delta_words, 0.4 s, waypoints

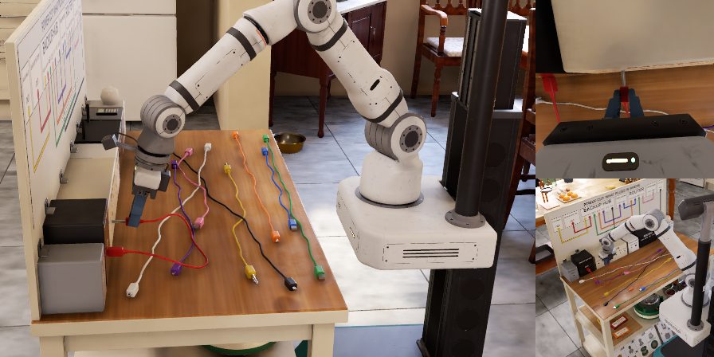R -249 660 1405, -27 96 -4, -14 0 99, 14. Base. Camera 1471, 1 37 93, 100 -3 0

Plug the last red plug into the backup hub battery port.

R left 23 near 3 tipaway 0 close 14 B500500500
